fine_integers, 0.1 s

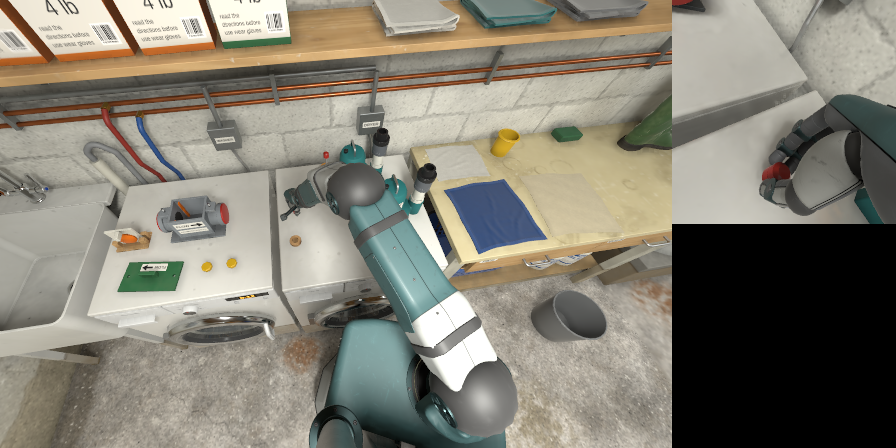R 523 492 56, 0 0 -100, 70 71 0, 15, tips 15 32 124, 21 61 125, 4 62 125. Base. Head 15 58. Camera 7 192 879, 51 14 -85, 26 -97 0
52278,49180,5568,11866,29054,46,1482,1520,3174,12396,2100,6102,12519,368,6210,12509,0,0,0,2624,10117

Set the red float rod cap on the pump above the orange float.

53287,45849,9848,12496,28787,41,0,1619,4074,12196,2115,5605,12319,394,5885,12399,-4,0,1,2601,10105
